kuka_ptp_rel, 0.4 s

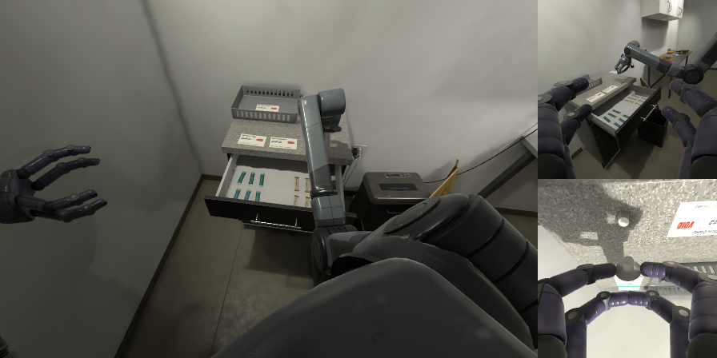R joints 18 12 29 95 -8 -77 -75, 622 -697 255, 46 -46 -76, 72 70 1, 28, tips 22 -22 157, 22 25 156, -22 7 156, -22 -6 155. L joints 27 11 6 95 102 -103 26, 630 83 436, -12 -99 -7, -98 13 -13, 116, tips 22 70 176, 22 -65 176, -22 -65 176, -22 65 176. Torso joints 721. Camera 113 -47 812, 53 -39 -75, -59 -80 0

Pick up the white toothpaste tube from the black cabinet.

R: PTP_REL {A1 -2.46, A2 -5.24, A3 -2.59, A4 12.98, A5 8.20, A6 -13.39, A7 -9.42}
R: GRIP(13.0)
L: PTP_REL {A1 0.01, A2 0.00, A3 0.01, A4 0.08, A5 0.02, A6 0.01, A7 0.07}
L: GRIP(87.5)
L: SET_thumb({thumb_x 0.0, thumb_y -10.7, thumb_z 0.0})
L: SET_index({index_x 0.0, index_y 14.4, index_z -0.1})
L: SET_middle({middle_x 0.0, middle_y 14.4, middle_z -0.1})
L: SET_ring({ring_x 0.0, ring_y -14.4, ring_z -0.1})
